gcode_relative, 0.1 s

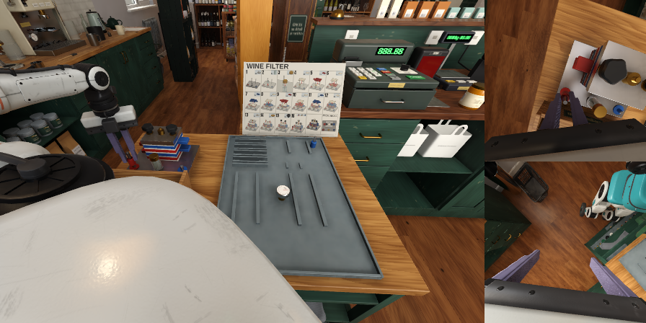R 360 -421 419, 0 0 -100, 0 100 0, 128. L 117 703 75, 0 0 -100, 97 -23 0, 21. Base. Head 54 41. Camera 119 68 506, 44 61 -66, 81 -59 0

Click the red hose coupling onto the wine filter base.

T2 G91 G1 X0.1 Y0.0 Z-3.1 A0.0 B0.0 C0.0 S0.0
